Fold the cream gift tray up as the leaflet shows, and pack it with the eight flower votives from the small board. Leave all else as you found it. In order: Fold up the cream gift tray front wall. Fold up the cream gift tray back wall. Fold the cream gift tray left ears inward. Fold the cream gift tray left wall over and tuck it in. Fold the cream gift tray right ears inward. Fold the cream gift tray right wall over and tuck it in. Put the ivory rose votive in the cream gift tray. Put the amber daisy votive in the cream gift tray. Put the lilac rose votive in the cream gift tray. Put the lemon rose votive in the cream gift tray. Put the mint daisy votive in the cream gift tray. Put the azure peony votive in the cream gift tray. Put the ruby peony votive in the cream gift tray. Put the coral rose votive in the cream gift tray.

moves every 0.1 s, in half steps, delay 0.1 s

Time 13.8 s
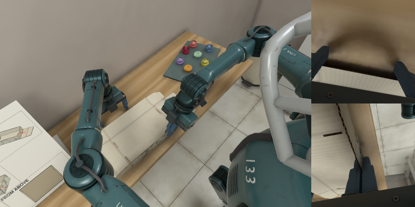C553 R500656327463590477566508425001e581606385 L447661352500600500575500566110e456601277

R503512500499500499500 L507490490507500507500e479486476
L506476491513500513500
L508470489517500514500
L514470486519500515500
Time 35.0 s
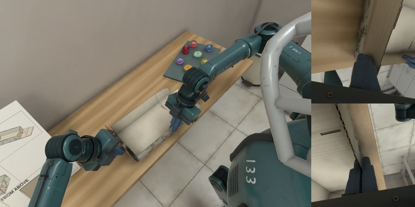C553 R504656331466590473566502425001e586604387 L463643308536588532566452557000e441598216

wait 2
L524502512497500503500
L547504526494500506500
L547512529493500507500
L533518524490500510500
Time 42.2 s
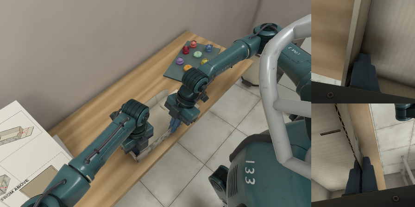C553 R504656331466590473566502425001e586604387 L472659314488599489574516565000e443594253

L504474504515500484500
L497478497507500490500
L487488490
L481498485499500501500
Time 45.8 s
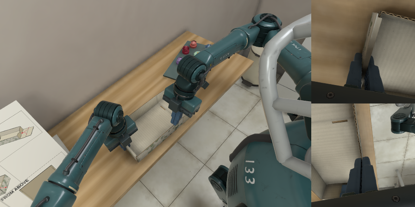C553 R507644332480597483580505440000e580593386 L462659318500600500575500566007e442595246

R536496512523438494500e504480501
R534498514520436494500
R531496514517438494500
R531500514514440494500
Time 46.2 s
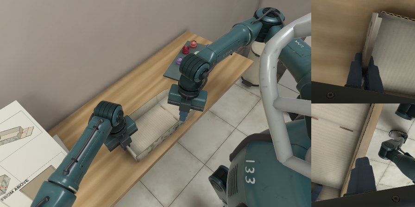C553 R515643335490599491598508483000e580590386 L462659318500600500575500566006e442595246

R530502515513440496500
R527506515510436496500
R526506517507434496500
R527508515507438496500
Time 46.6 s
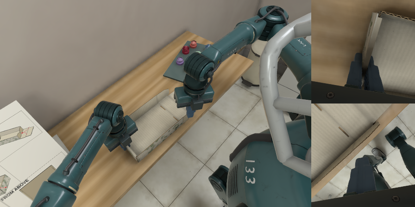C553 R521643339496600497595505531000e584590387 L462659318500600500575500566006e442595246

R524510512507446496500
R521514510504460496500e514498503
R518522507503472497500
R516546501
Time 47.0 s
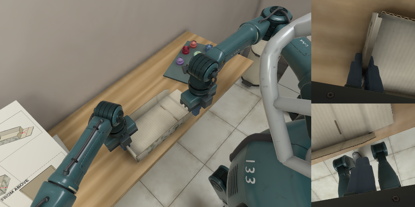C553 R526646342500600500578501563000e587591387 L462659318500600500575500566006e442595246

R509568503500496500500
R481548543
R449516578
R421502555
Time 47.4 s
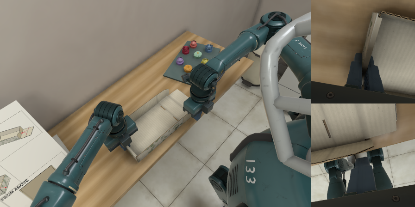C553 R524656348500600500575500566000e588596387 L462659318500600500575500566006e442595246

R407500507
R419498471
R444498454
R468498444
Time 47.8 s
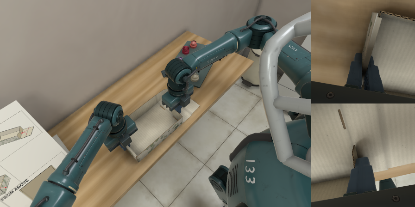C553 R507656348500600500575500566000e572597383 L462659318500600500575500566006e442595246

R482500441
R492500462
R500500492
R507498532
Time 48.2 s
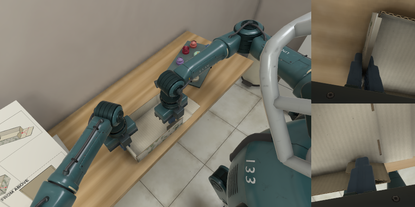C553 R504656339500600500575500566000e566597381 L462659318500600500575500566006e442595246

R516490561e543486516 Le499500499
R525462558
R525438544
R505454549
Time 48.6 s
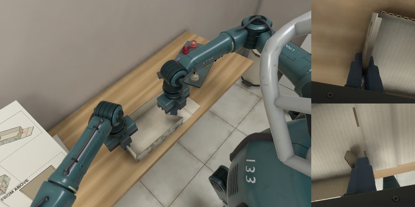C553 R508650349499600500575501566000e576592385 L462659319500600500575500566006e442595246

R482484570
R459500591
R445500602
R447500594
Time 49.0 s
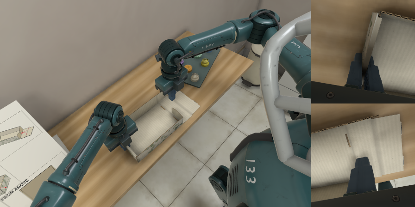C553 R502646366500600500575500566000e574592384 L462659318500600500575500566006e442595246

R458508577
R474538550
R495566520
R537550477
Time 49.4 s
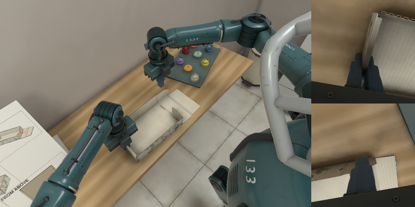C553 R494652380500600499575500566000e570596383 L462659318500600500575500566006e442595246

R567518437
R541502412
R495500405
R460500424e445492482 L497502500
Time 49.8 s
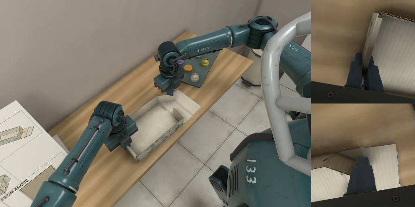C553 R503656366499600500575501566000e575597384 L462659318500600500575500566006e442595246

R447500451e440492478
R440498478e439498474
R441498492e445502474
R460500498
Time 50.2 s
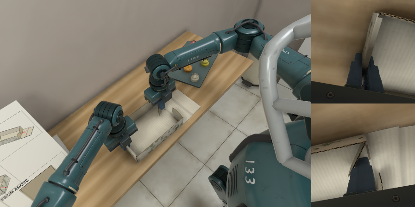C553 R491656357500600500575500566000e562596379 L461659318500600500575500566006e442596246

R492500500
R533496504
R564490509
R561462515
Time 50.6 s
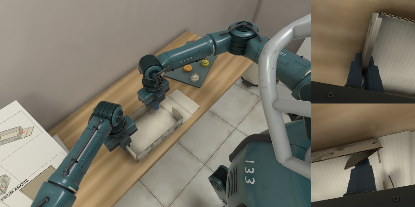C553 R493656357500600500575500566000e567595381 L462659318500600500575500566006e442596246

R547436518
R555442515494500506500
R576462508489500511500
R605478496480500520500
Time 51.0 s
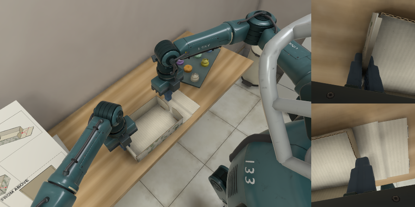C553 R506645360496600497575505566000e583592387 L462659318500600500575500566006e442596246

R619486484476500527500
R583494486483500520500
R531498494
hold
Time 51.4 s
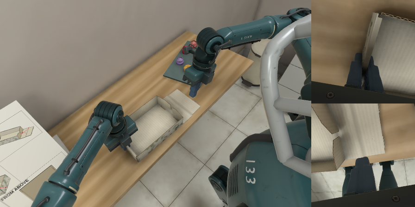C553 R526642358481597485573524564000e608595388 L462659318500600500575500566006e442596246

hold
R508502538497498500500 L500472500
R515504571497498503500 L500442500
R525514563494498506500 L501436501
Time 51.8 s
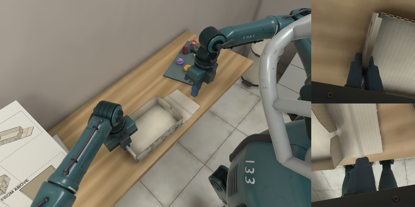C553 R526642364481597483572525564000e612595387 L461655318500600500575500566006e442593246

R527526538492500509500e551510488 L501446499
R516540518490500513500e542514488 L500462500
R501550504489500514500e528516491 L500476500
R490554490487500516500 L500490500
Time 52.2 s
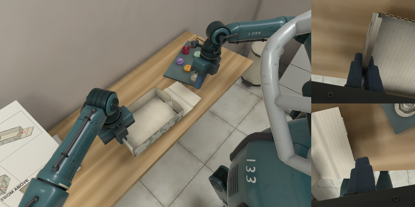C553 R530649371474594476570535563000e621599385 L462644318500600500575500566006e442589246

R481544485487500516500
R480532480487500513500
R479520482490500510500 L500502500
R484508487496500507500 L500510500
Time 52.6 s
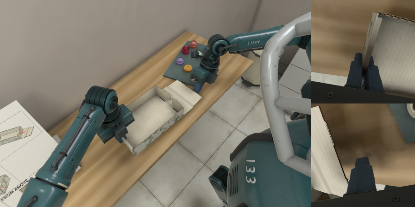C553 R527658367464588467565548558000e621603384 L462643318500600500575500566006e442589246

R490496490 L500520500
R491490492 L500534500
R487484490 L501546501
R484474485 L501560501
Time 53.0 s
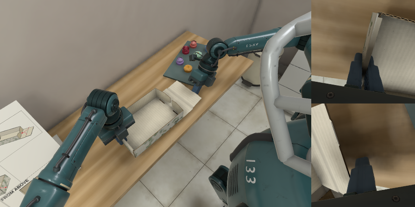C553 R524657365462586467564550558000e620603385 L462649318500600500575500566006e442592246

R481464482 L500562500
R469456475 L499540499
R457452467 L499514499
R449460461501500499500
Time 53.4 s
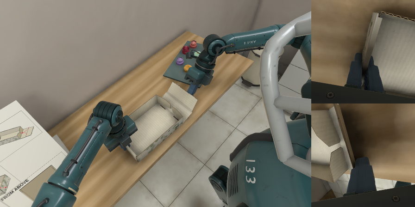C553 R519648361463587467564550558000e613601387 L462659318501600501575499566006e442596246

R443472461503500497500e431486511
R439490463504500496500e425486508
R442506465506500494500 L503502503500502500500
R453520474507502493500
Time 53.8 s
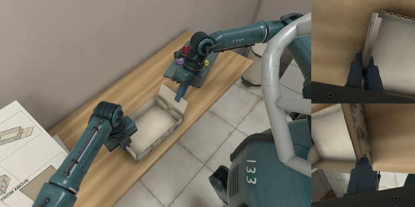C553 R507642353466589469566546560000e597597388 L461659318499600499574501567006e442596246

R457530469507502493500 L509502506
R466538475511502489500
R477542483517500483500
R486544492515502481500
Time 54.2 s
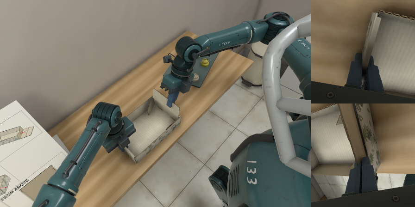C553 R502643349476595478570533564004e584594387 L460659317499600499574501567006e441596246

R490548496515504481500
R493554496514504483500
R494560497511504483500
R496564499510504484500
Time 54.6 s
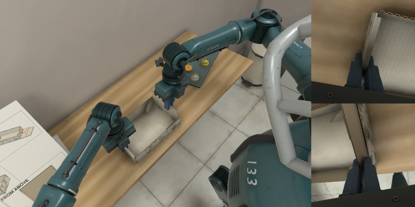C553 R501644348490599492573513567007e574590384 L460659317499600499574501567006e441597246

R497570500510504484500
R501568504506504489500
hold
hold
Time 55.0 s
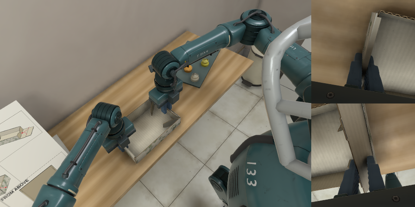C553 R500646347499600501574500567019e568589382 L460659317499600499574501567006e441597246

hold
hold
hold
hold
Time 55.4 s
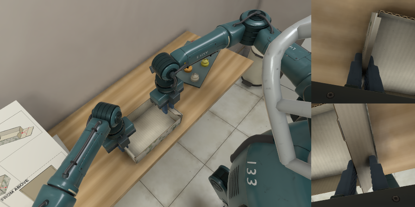C553 R501647348501600502574498567022e568589382 L460659317499600499574501567006e441597246

hold
hold
hold
R494536497492500506512
R494526497
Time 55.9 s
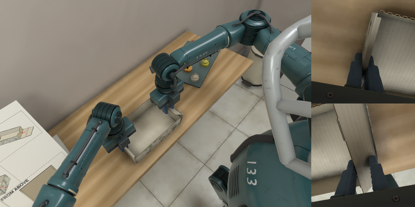C553 R501647348502600503574497567022e567589381 L460659317499600499574501568006e441597246

R497508500493500504500
R503478506
R507456507
R511444508
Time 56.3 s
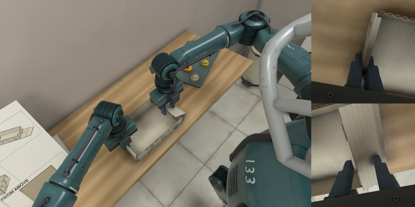C553 R501645348501600500574499567034e569588382 L462659318500600500575500566006e442597246

R521440515494500506500
R529442519489500511466
R537466522489500514500
R540490522490500513500e577506519
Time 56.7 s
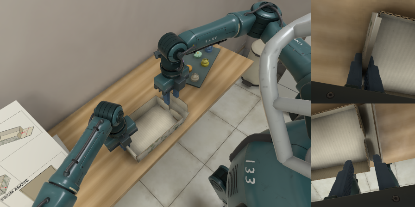C553 R506633352494600495574508567026e581585385 L462659318500600500575500566006e442597246

R543504522489500511500e574508513
R546508525489500511500e579516510
R550512526490500510500
R547514523492500509500
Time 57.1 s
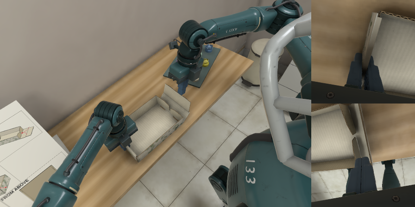C553 R516633357485598487573520566000e598588388 L462659318500600500575500566006e442596246

R528510514494500506500
hold
hold
hold
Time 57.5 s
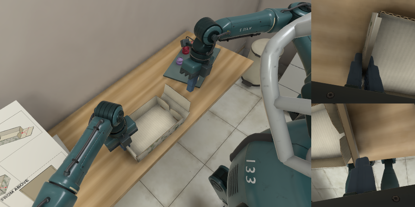C553 R521635359481597484572525565000e604590388 L462659318500600500575500566006e442596246

R502544516493500507500
R500586525486500514500
R493598513483500517500
R480582492486500517500
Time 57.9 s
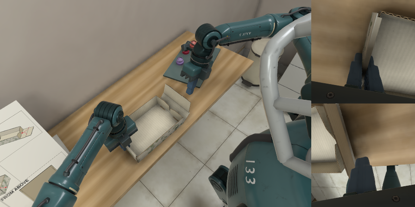C553 R521647362475594477570534563000e610598387 L462659318500600500575500566006e442596246

R464544476493500510500
R453506468
R449488467e446490506
R456484471
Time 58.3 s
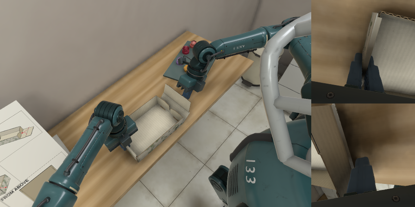C553 R513654357470591472568541561000e602601388 L462659318500600500575500566006e442596246

R473488482
R491496494499500501500
hold
hold
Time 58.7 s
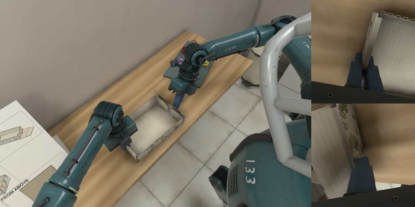C553 R508652354469591472568542561000e598600388 L462659318500600500575500566006e442596246

hold
R497484500494500506500
R493470496492500511500
R483468489497500506500
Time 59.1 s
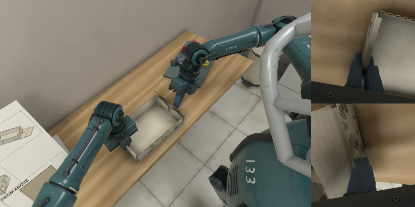C553 R508650354467589469566545560000e600600388 L462659318500600500575500566006e442596246

R474476481503500497500
R469490478506500491500
R473506479508500489500
R483512486515500484500
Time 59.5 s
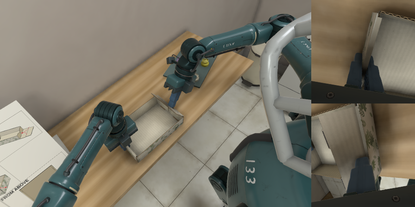C553 R503646350469591471567542561000e590598388 L462659318500600500575500566006e442596246

R493512493518502481500
R499508499513502487500
hold
hold
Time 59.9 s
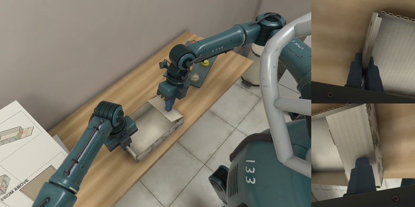C553 R501648348478596481571528564000e583595387 L462659318500600500575500566006e442596246

hold
R500508500506500491500
R500514500514500483500
R500516500517500480500
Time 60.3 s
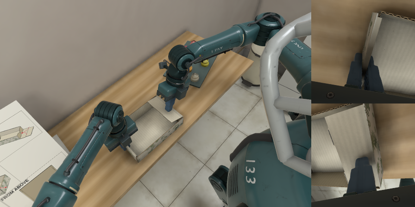C553 R501649348482597484572524565000e579594386 L462659318500600500575500566006e442596246

R501520499515500481500
R501522499515500481500
R499522499514498483500
R500514500508500489500
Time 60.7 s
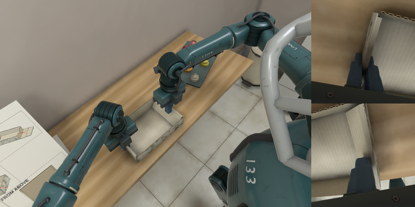C553 R501652348496600497574505567000e570592383 L462659318500600500575500566006e442596246

hold
hold
hold
hold
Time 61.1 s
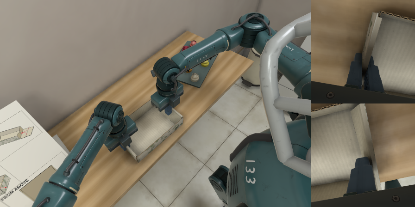C553 R501653348499600499575501567000e569592382 L462659318500600500575500566006e442596246

R496516496506500494500
R493528493511500489500
R493534493513500484500
R496534496514500483500
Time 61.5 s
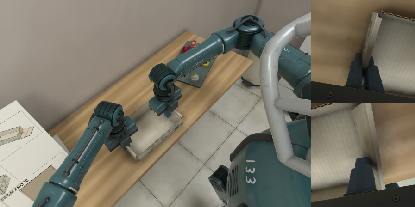C553 R500658347507600505574491566000e562593379 L462659318500600500575500566006e442596246

R506524506515500484500
R517512517515500484500
R524508524511500486500
R526508525507500490500
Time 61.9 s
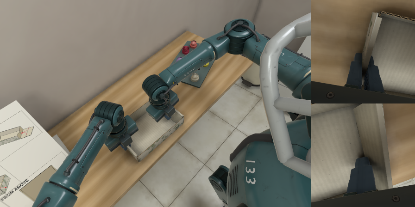C553 R501660348517597515572478565000e557592376 L463659319500600501575499566006e442597247

R527508524
R526508522
R519508518
R509506511
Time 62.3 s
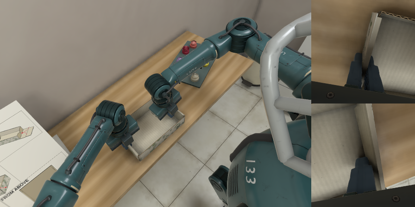C553 R504660350518597516572476565000e559592378 L463659319500600501575499566006e442597247

R496502499497502503500
R484498487490502510500
R481486485485500519500 L493502496
R486474489482498521500
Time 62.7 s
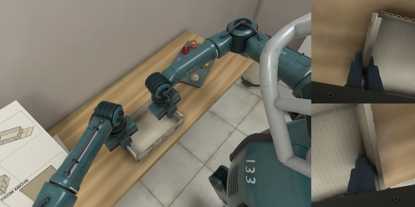C553 R501659348510599509574486566000e562593379 L462659318500600500575500566006e442597246

R496472499486500517500
R504478504492500509500e527490512
R511488511e520486508
R519498515501500499500e520494508
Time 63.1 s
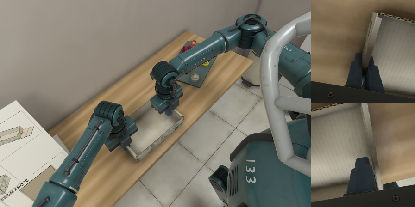C553 R502655349502600502574497567000e568591382 L462659318500600500575500566006e442596246

R513502513
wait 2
R504500504
R504502504
R506514506
R506526506500500500500
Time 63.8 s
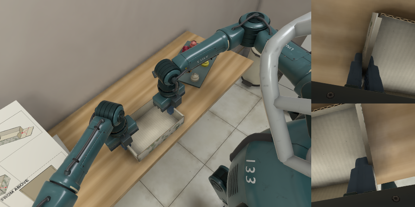C553 R503655350502600502574497567000e569592382 L462659319500600500575500566006e442596247

R509536508
R510538510
R510538510
R510538510
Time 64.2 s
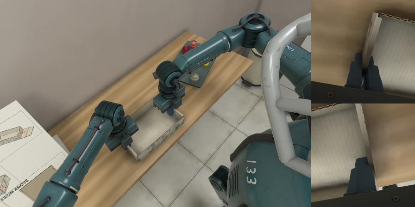C553 R503657350500600501574499567000e570593383 L462659319500600500575500566006e442596247

R510538510
R509534508
R504516504499502499500
R497498497497502500500
R484484487
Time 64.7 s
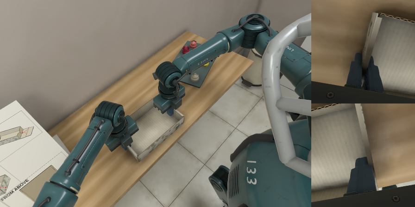C553 R503657350501600501574499567000e569593383 L462659319500600501575500566006e442597246

R476476479499500501500
R483482483
hold
R497500500
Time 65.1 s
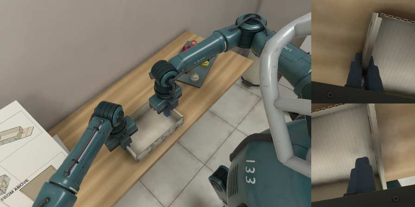C553 R500653346500600500574499567000e566592381 L462659318500600500575500566006e442596246

hold
R501500501
R511504508500502497500
R519508515501504496500
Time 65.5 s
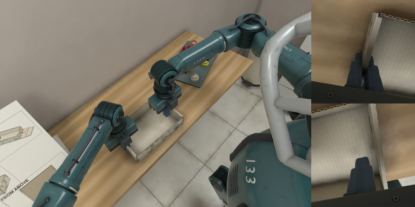C553 R500653347500600500574499567000e567592381 L462659318500600500575500566006e442596246

R520510517503504497500
R517510514503502497500
R511520508501500499500
R510534507500500500500
